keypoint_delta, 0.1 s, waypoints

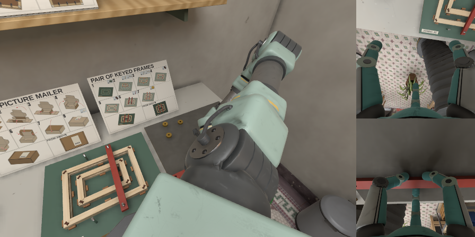R 113 660 396, 0 100 0, 100 0 -8, 33, tips 0 -25 147, 23 12 146, -19 12 147. L -418 339 13, 0 100 0, 42 0 91, 142, tips 0 82 147, 71 -41 147, -71 -41 147. Base. Head -65 44. Camera 685, 0 70 71, 100 0 0

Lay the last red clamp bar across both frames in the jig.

R500486500515501500487501502t500501499i496503501m502496498 L500500500501499500501500500 B500500500 E503501
